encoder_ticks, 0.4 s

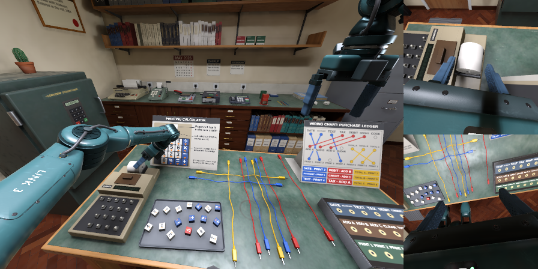R joints 142 43 -121 80 -56 104 -149, 463 -295 1197, 0 0 -100, 0 -100 0, 110. L joints 91 16 -120 49 78 -102 114, 572 321 889, -17 71 -68, 96 -4 -28, 62. Torso joints 365. Base. Camera 119 6 1318, 86 6 -51, 7 -100 0
3661,2537,672,2953,1409,3231,349,110,3082,2226,683,2611,2933,885,3340,62,365,0,0,2048

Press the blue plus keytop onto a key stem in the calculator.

3661,2538,672,2955,1408,3230,349,110,3136,2278,750,2823,3009,876,3261,110,366,0,0,2048
